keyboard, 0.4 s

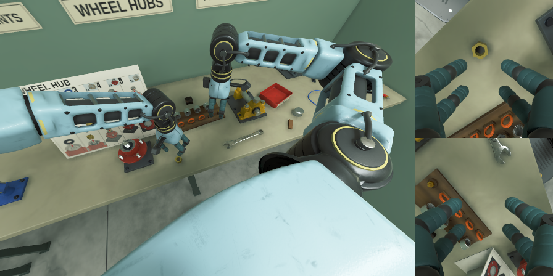R 38 386 370, -1 100 0, -18 0 -98, 48, tips 18 -33 131, 19 32 131, -19 32 131, -19 -32 131. L -127 478 254, -1 100 -2, -95 0 33, 38, tips 19 27 131, 19 -27 131, -19 -27 131, -19 27 131. Base. Head -35 58. Camera 570, 0 85 53, 100 0 0

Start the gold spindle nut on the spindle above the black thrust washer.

R> d67 r3 w20 L> d1 f27 q3
